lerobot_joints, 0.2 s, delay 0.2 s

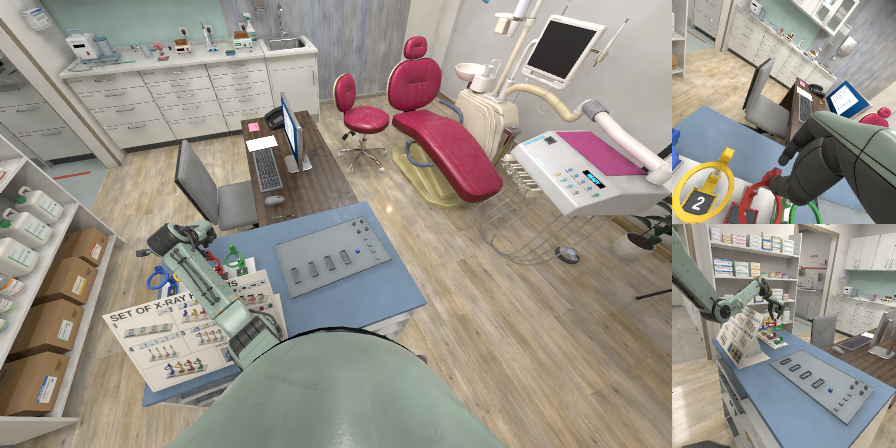R joints -50 31 82 -22 -80 37, 572 486 178, 3 4 -100, 98 19 4, 10, tips 20 34 149, 21 73 150, 8 54 77, -14 51 69. Torso joints 769. Base. Camera 107 2 895, 64 2 -77, 3 -100 0
{"j1.pos": -49.8, "j2.pos": 30.6, "j3.pos": 82.4, "j4.pos": -22.3, "j5.pos": -80.3, "j6.pos": 36.6, "grip.pos": 9, "thumb_x.pos": 19.6, "thumb_y.pos": 34.1, "thumb_z.pos": 148.8, "index_x.pos": 21.1, "index_y.pos": 73.1, "index_z.pos": 149.6, "middle_x.pos": 8.4, "middle_y.pos": 54.1, "middle_z.pos": 77.5, "ring_x.pos": -13.5, "ring_y.pos": 50.8, "ring_z.pos": 69.3, "t1.pos": 769.2, "forward.pos": 0.0, "left.pos": 0.0, "turn_left.pos": 0.0}

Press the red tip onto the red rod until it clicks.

{"j1.pos": -50.3, "j2.pos": 31.3, "j3.pos": 82.7, "j4.pos": -24.0, "j5.pos": -82.3, "j6.pos": 39.0, "grip.pos": 8, "thumb_x.pos": 19.4, "thumb_y.pos": 35.3, "thumb_z.pos": 148.4, "index_x.pos": 21.0, "index_y.pos": 76.7, "index_z.pos": 150.4, "middle_x.pos": 8.4, "middle_y.pos": 50.7, "middle_z.pos": 87.1, "ring_x.pos": -13.5, "ring_y.pos": 48.7, "ring_z.pos": 79.3, "t1.pos": 769.2, "forward.pos": 0.0, "left.pos": 0.0, "turn_left.pos": 0.0}
